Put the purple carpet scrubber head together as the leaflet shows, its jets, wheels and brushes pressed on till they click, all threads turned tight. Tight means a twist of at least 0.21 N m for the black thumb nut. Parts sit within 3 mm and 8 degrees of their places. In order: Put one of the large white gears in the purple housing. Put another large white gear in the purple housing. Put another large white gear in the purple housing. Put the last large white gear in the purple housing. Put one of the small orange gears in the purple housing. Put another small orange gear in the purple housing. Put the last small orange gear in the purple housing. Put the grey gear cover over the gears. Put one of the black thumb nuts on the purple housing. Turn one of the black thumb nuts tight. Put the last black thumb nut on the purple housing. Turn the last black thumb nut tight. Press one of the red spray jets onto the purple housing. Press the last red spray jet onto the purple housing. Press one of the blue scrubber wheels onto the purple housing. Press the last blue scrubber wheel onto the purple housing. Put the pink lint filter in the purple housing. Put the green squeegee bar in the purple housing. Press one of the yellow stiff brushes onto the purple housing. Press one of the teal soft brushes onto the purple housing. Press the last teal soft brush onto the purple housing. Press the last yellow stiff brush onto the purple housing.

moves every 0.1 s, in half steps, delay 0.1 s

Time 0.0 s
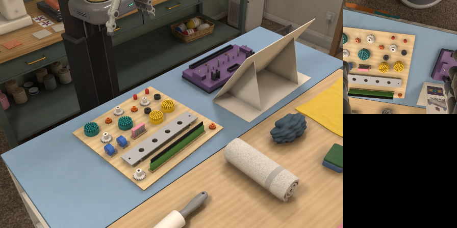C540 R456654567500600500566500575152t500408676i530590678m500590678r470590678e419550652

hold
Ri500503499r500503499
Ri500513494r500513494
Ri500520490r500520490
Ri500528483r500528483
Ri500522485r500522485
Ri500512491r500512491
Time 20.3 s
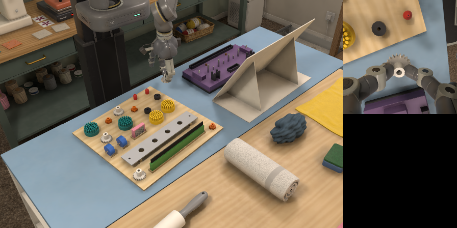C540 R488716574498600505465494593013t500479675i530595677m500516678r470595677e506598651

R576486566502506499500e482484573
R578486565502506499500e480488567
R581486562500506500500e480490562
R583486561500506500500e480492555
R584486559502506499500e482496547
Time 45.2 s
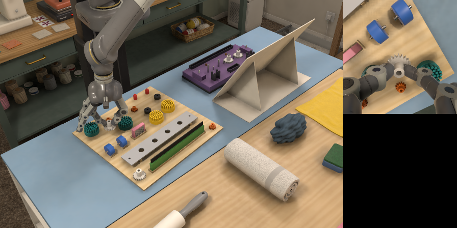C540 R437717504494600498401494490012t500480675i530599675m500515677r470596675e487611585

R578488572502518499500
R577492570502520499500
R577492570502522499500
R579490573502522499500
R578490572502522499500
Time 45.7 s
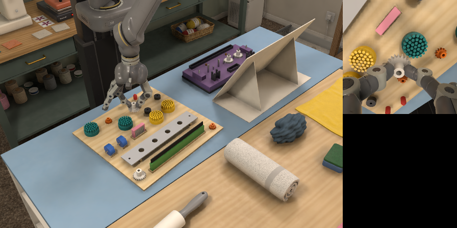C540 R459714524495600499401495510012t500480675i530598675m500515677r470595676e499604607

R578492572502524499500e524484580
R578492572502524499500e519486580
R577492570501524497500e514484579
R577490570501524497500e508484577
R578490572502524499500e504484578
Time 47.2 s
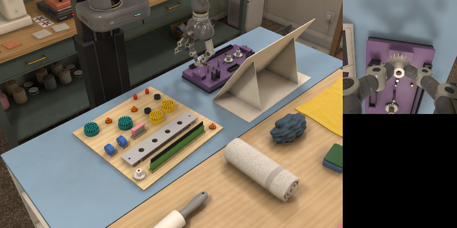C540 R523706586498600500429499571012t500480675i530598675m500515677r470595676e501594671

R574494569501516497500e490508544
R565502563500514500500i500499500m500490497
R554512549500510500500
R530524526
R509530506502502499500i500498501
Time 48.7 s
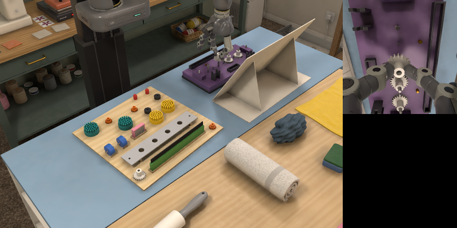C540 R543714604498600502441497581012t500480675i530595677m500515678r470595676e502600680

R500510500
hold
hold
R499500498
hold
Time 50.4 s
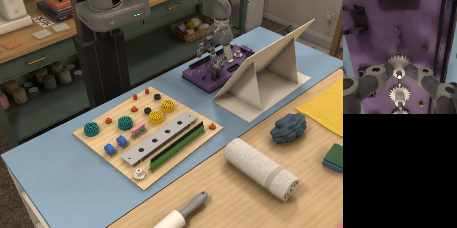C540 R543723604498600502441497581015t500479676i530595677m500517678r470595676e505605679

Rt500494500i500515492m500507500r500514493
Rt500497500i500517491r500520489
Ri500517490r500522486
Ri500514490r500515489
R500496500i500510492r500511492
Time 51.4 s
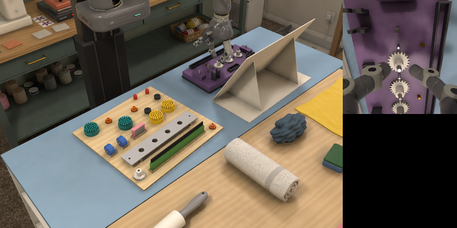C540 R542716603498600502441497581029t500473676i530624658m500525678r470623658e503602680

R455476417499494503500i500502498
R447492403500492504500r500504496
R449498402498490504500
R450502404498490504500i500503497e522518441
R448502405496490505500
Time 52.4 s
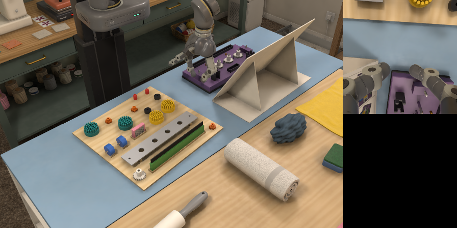C540 R518710557492600499428495570029t500473676i530622659m500525678r470622659e509604647

R449500407495488503500
R450502404495488503500
R450502404495488503500
R448502405493488504500
R448502405493488504500
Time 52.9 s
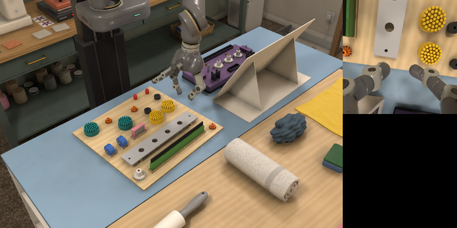C540 R503710528488599494420494560029t500473676i530622659m500525678r470622659e509610626

R448502405494488501500
R448502405494488501500
R448502405495488503500
R451502406495490503500e469532427
R450502404494490501500e466532430
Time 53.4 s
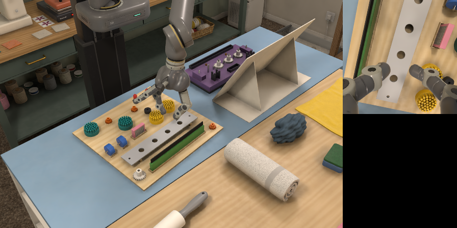C540 R489711501486598489414493550029t500473676i530622659m500525678r470622659e503617604

R448502405494488501500
R448500405494490501500
R450502404494490501500
R451504403494490501500
R452506407496492500500
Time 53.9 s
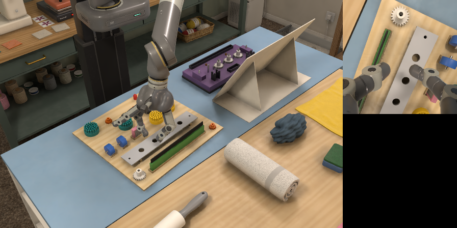C540 R476711477485598484410493542029t500473676i530622659m500525678r470622659e490625582

R455510417494494499500
R465518432494494499500
R483528461
R499532487
R506520499
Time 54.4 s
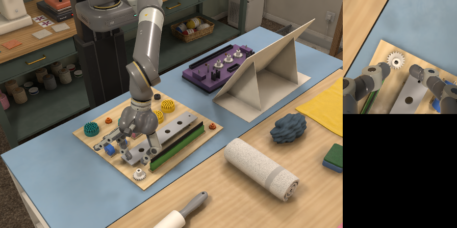C540 R464716454485597481407492536029t500473676i530622659m500525678r470622659e471636566

R503508501
R500500500
hold
R501502502
R500518500
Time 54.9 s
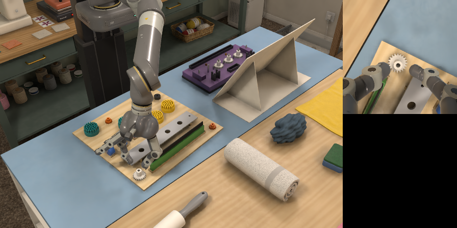C540 R465719454485597480407493536029t500473676i530622659m500525678r470622659e472637566

R500532500498498501500
R498538501
R501536502
R500530500
R499522498
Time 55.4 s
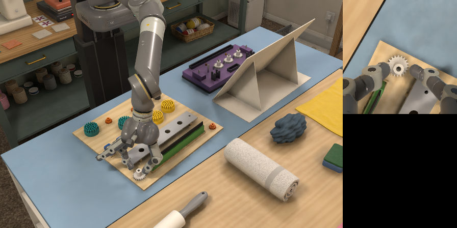C540 R465727454485597479407493535029t500473676i530622659m500525678r470622659e472641566

R500512500
hold
hold
Rt500504500i500502498m500495500r500503497
Rt500505500
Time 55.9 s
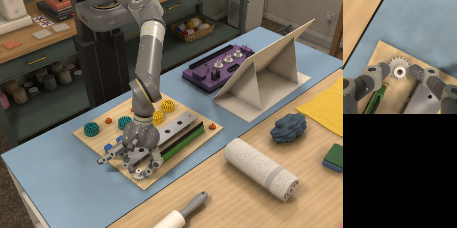C540 R465730454485597479407493535029t500473676i530622659m500525678r470622659e472643566

Rm500494500
Rt500505500i500503497m500494500r500503497
Rt500505500m500494500
Rm500494500
Rt500499500m500499499
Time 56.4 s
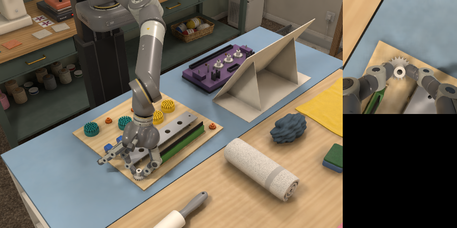C540 R465730454485597479407493535014t500479676i530621660m500517679r470621661e472643566

Rt500502499i500503497m500494498r500503497
Rt500505498i500499500m500490496r500500499
Rt500508497i500495504m500488495r500496504
Ri500494505r500494505
Rt500509497i500495504r500494505
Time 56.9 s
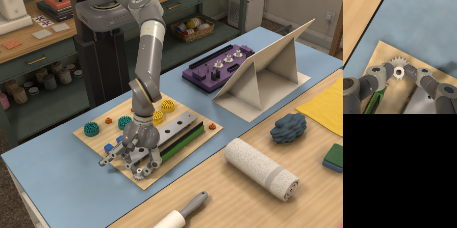C540 R465730454485597479407493535012t500479676i530614666m500515678r470616664e472643566

Ri500496503m500490496r500494504
Rr500495503
Ri500497502r500495503
R500498500r500493504
R500482500r500493504
R498462501
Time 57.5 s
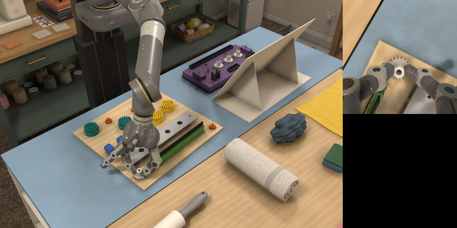C540 R465729454485597479407493535012t500480676i530608670m500515678r470605672e472643566

R500440504i500499501r500495503
R506426513
R515432540502502499500
R522446569
R529464588500502500500
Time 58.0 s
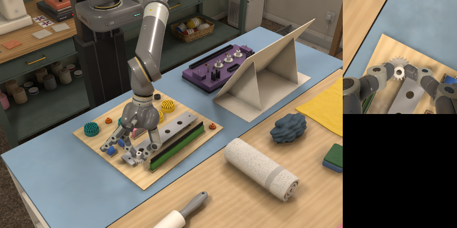C540 R466713460486597479407494536012t500480676i530606672m500515678r470599675e478632570

R531478599500504500500
R533486602e572464589
R536488603501504502500
R537488602
R537488602503504501500
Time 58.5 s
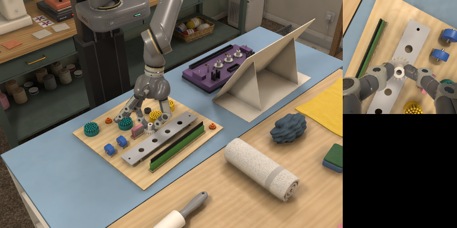C540 R475707488486597478408495538012t500480676i530606672m500515678r470599675e498618595

R537488602
R541488599503504501500
R542488598500504500500
R545490599500504500500e525482597
R547490598502504499500e520486596
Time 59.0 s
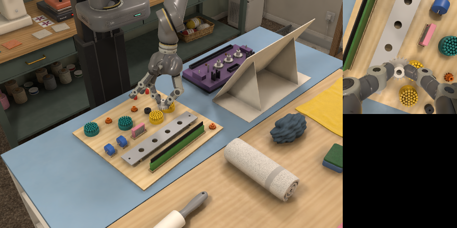C540 R486704516486597478409496541012t500480676i530606672m500515678r470599675e507609622

R548488595502504499500
R548488595503504501500
R550488596501504502500
R552490595500504500500
R551488593
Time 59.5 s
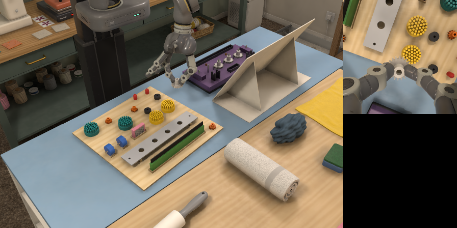C540 R499700543486597478410497544012t500480676i530606672m500515678r470599675e510605649

R553488592502504499500
R554488591e484498583
R559488591500504500500
R560490590
R559490588502502499500
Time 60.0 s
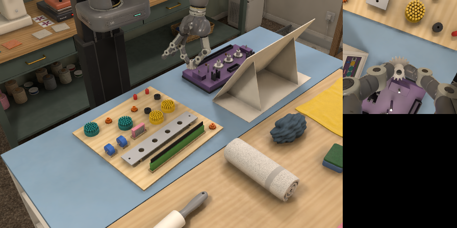C540 R514697569487597478412499547012t500480676i530606672m500515678r470599675e505602674

R558490586502502499500
R561502587
R559516583500502500500e484516550
R541540559e498528534
R520562528502502499500e511532510
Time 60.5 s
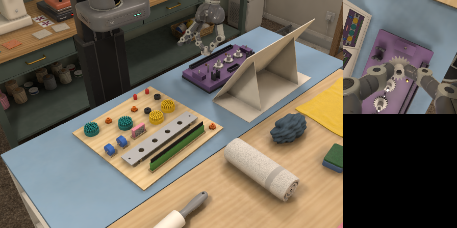C540 R529698592487597478413499549012t500480676i530606672m500515678r470599675e498603692

R506560506
R500546500
R497526499
hold
hold
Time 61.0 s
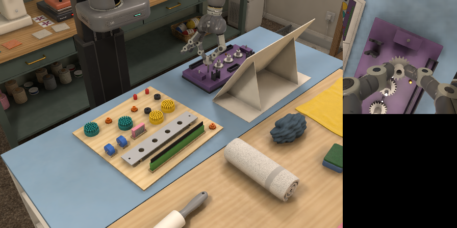C540 R531711594486597479413499550012t500480676i530606672m500515678r470599675e500610693

hold
R503506501
R504512500502502499500i500502499m500490497
R503514498
R500514500
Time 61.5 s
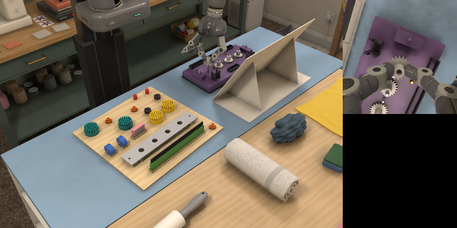C540 R531712594487597480414499551012t500480675i530606671m500515678r470599675e501610692

R498516501
R497518499
R497518499
Rt500507498m500489496
hold
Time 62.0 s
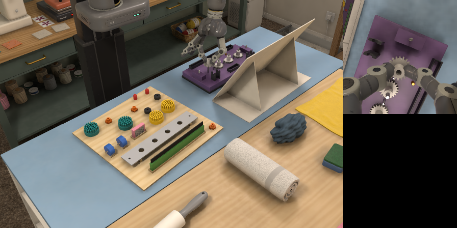C540 R531714594487597480414499551011t500480675i530607671m500515677r470599675e502611692

hold
R498508501
R498496501
R497488499
R499482498
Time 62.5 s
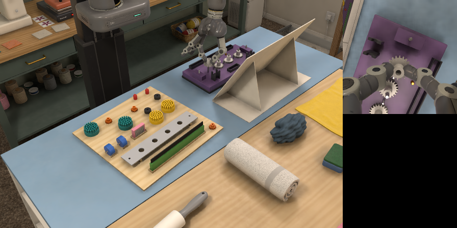C540 R531713594487597480414499551012t500479676i530607671m500514677r470599675e501611692

R500486500
hold
hold
R496504498502496499500
R495508496504494495500
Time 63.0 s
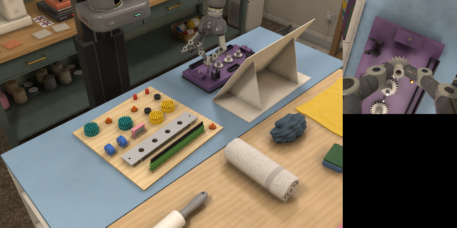C540 R531711594487597480413499550012t500479676i530608671m500514677r470599675e501610692

R496512498504496495500
R497514499
R500518500
R500518500
R501518502
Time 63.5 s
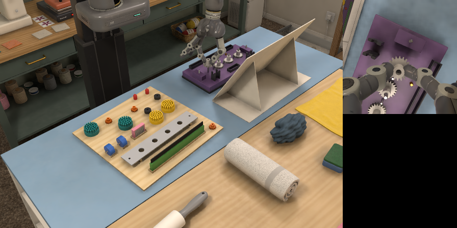C540 R530714594490598481412500548012t500479676i530608671m500514677r470599675e501609690

R501518502
hold
hold
R499508498
R500522500e507516500
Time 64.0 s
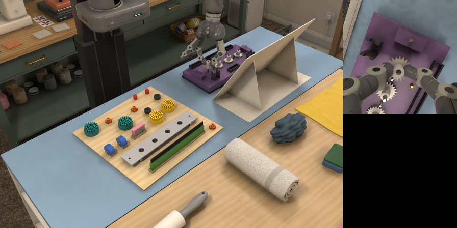C540 R531717594490598482412500548012t500479676i530608671m500514677r470599675e502610690

R500528500e509520499
R499526498e508516497
R499522498e506514499
R499516498t500506498m500492497
Rt500502499m500497499
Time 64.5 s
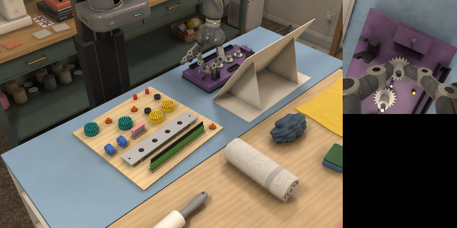C540 R531723594490598482412500548012t500479676i530608671m500514677r470599675e504614690

Rt500499500m500501500
Rt500498500m500502500
Rt500497500m500503500
Rt500495500m500504500
Ri500508494m500508501r500512492
Rt500498499i500512491m500508501r500519488
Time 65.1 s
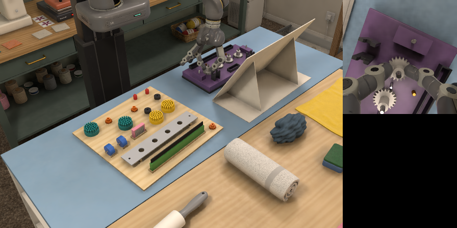C540 R531724594490598482412500548018t500476676i530608671m500517677r470599675e504615690

Ri500513490m500508501r500519487
Ri500510492m500503501r500514490
R500498500i500506495
R500484500i500504497m500499500
R500466500t500498501m500501500r500505496
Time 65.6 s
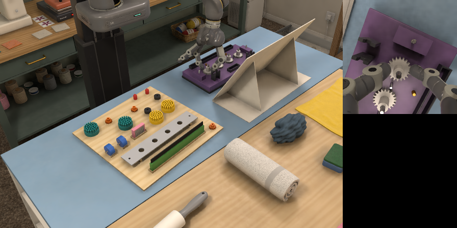C540 R531724594490598482412500548028t500474675i530622659m500525678r470619662e504615690

R498446497501504502500m500501500r500505496
R491436489503508501500
R472452463504512500500t500499500
R454478434506518499500
R463496410506522499500r500502498e532500419
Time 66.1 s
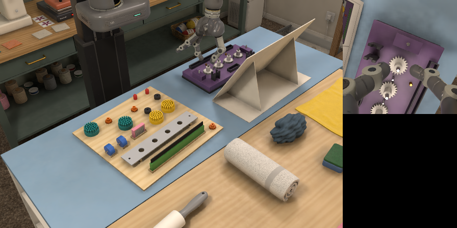C540 R528711590489598484415499553030t500472676i530623658m500526678r470623658e502607687

R481502401506524499500e537512401
R496504399508524497500i500502498e534514392
R502504397507526496500
R505504398507526496500
R508502399506528494500
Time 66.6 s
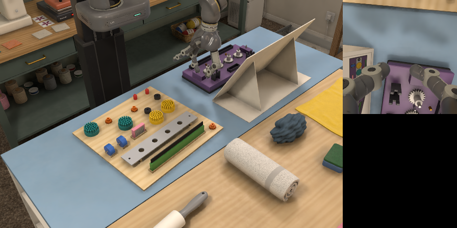C540 R523711564488599493429496571031t500472676i530623658m500526678r470623659e511609659

R508502399506528494500r500503497
R505504398506526494500
R505504398505526492500
R508506399503526493500
R509506400503522493500
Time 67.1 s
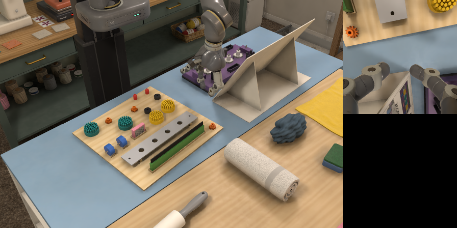C540 R526712536492600502450494587031t500472676i530623659m500526678r470622659e511614626

R510508402503520493500
R508516418501516494500
R506524437501512494500
R506530468
R502532492499502498500
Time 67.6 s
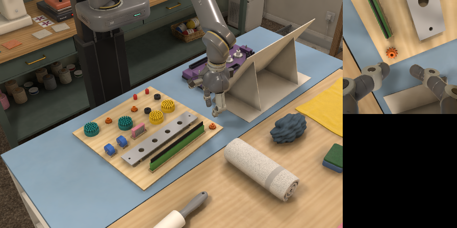C540 R528716512496600507466492594031t500472676i530623659m500526678r470622659e502623599

R503520501
R501506502
R500500500499500498500
hold
R501502502
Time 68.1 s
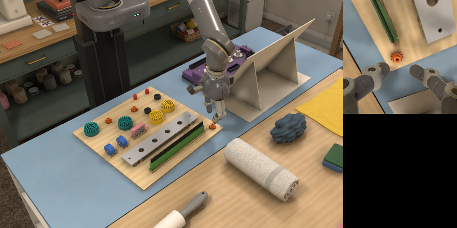C540 R528720511497600507467493594031t500472676i530623659m500526678r470622659e502626597

R503516501
R503532498499500498500
R501540497
R499538498e504528500
R500530500
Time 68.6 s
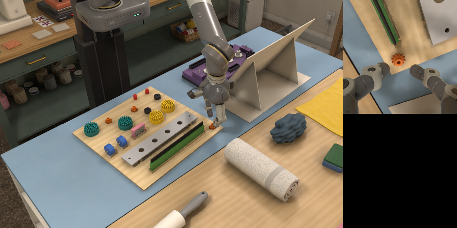C540 R529726510498600506467493594031t500472676i530623659m500526678r470622659e502630597

R501522502
R500512500
hold
hold
Rt500505500i500502498m500496500r500502498
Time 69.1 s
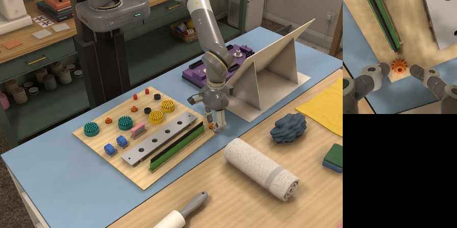C540 R529731510498600506467493594031t500472676i530623659m500526678r470622659e503633596

Rm500495500
Rt500505500m500495500
Rt500505500m500495500r500503497
Rt500505500m500495500
Rt500505500m500495500
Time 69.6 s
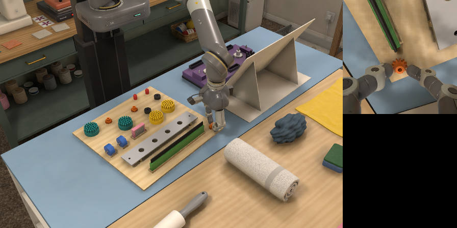C540 R529731510498600506467493594018t500478676i530622659m500520678r470621660e503633597

Rt500505500m500495500
Rt500501499m500497499
Rt500503498i500501499m500493497r500502498
Rt500504498i500497502m500492496r500499501
Rt500506498i500495504m500491497r500496503
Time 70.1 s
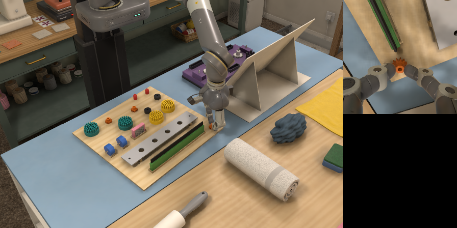C540 R529731510498600506467493594011t500481675i530621660m500516678r470620661e503633597

Rt500507498i500494505m500491497r500494504
Ri500496503m500490497r500493505
Ri500496503m500489496r500492506
Ri500496503r500492505
R498498501t500507498r500492505
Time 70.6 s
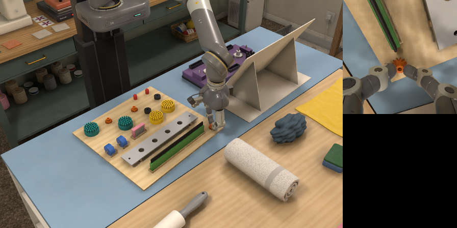C540 R529731510498600506467493594009t500483675i530612668m500515678r470611668e503633597

R498482501
R500462500i500498501r500493504
R500440500
R498424501500498500500
R500406504i500497502r500497501
